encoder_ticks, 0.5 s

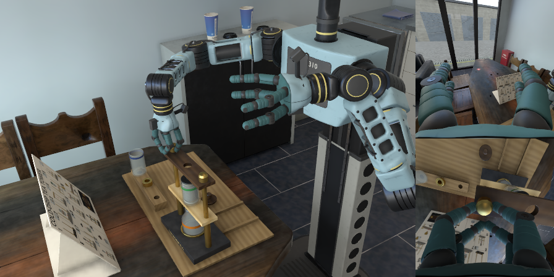R joints 84 32 -82 81 84 -94 -56, 540 -144 318, 0 0 -100, -26 97 0, 20, tips 19 -19 130, 19 18 131, -19 6 127, -19 -6 127. L joints 30 47 14 131 -119 67 -76, 518 271 645, 93 -37 -7, -37 -93 3, 112, tips 19 66 131, 19 -66 131, -19 -66 131, -19 66 131. Torso joints 756. Base. Camera 900 886 992, -38 -77 -51, -88 47 -6
3003,2407,1119,2973,3004,975,1412,20,19,-19,130,19,18,131,-19,6,127,-19,-6,127,2388,2585,2208,3541,689,2809,1187,112,19,66,131,19,-66,131,-19,-66,131,-19,66,131,756,0,0,2048

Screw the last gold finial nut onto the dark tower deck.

2983,2455,1145,3017,2994,960,2259,6,19,-6,126,19,-2,123,-19,-1,124,-19,1,124,2390,2586,2207,3540,690,2810,1187,112,19,66,131,19,-66,131,-19,-66,131,-19,66,131,756,0,0,2048
